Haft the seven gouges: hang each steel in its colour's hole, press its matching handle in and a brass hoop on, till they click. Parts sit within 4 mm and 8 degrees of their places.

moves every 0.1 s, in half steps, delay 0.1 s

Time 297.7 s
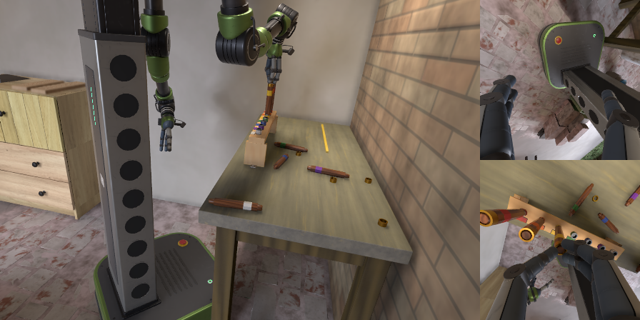C523 R533537553502600494531494405005t500489645i512510646m488510645e497505468 L424622555503592462538464415126t500575645i512426647m488426647e421509538

Rt500513495i500490496m500491498
Rt500514494i500488495m500489497
R501520496t500516492i500486494m500487496
R501512496t500515493m500488497
R499504496
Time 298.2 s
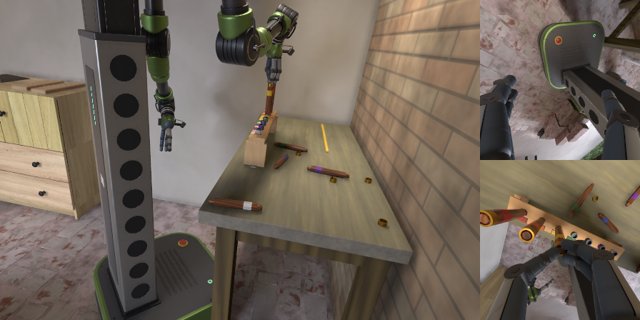C523 R533537553502600494531494405002t500491643i512510646m488510644e497505468 L424622555503592462538464415126t500575645i512426647m488426647e421510538

R499500496t500514494i500486494
R499490496
R499474496t500512495i500488495m500493498
R509460495504506499500t500511495i500489495m500494498
R527450491511516496500t500509496i500491496m500496499
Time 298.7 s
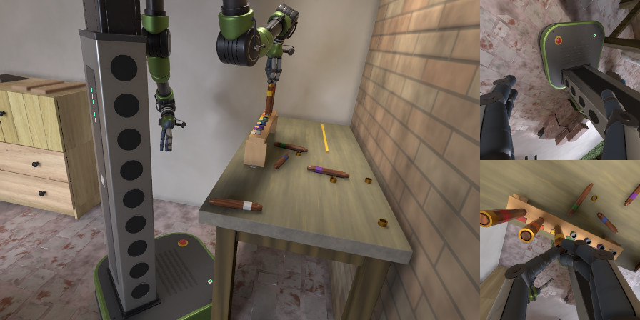C523 R533536553501600493531493405000t500491644i512510646m488506644e498505468 L425622556502592461538463415126t500575645i512426647m488426647e421510538

R547474483517528495500t500501499i500499499m500501500
R562514470518538492500t500491502i500508501m500509502
R564558457515544493500t500480504i500518503m500518503
R557594448511544496500t500478504i500520503m500519503
R545614444508544498500m500514501
